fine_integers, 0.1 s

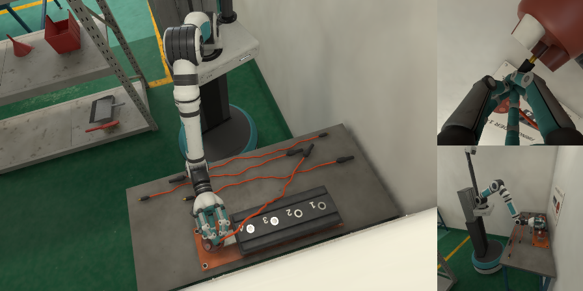R 746 -359 1016, 97 -24 0, 23 94 26, 4, tips 0 -6 143, 9 -13 145, 13 6 145, 3 9 142, -8 1 142. Base. Camera 853 -335 1828, -42 16 -89, 52 85 -9
74586,-35887,101649,3886,15188,146,380,0,-579,14254,938,-1270,14505,1317,572,14476,312,903,14158,-786,130,14237,0,0,0

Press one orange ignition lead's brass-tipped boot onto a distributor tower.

74521,-36010,101259,3914,15219,160,959,0,923,13154,-1713,582,12203,-984,-1379,12226,963,-1347,12407,1565,380,12387,-17,1,0
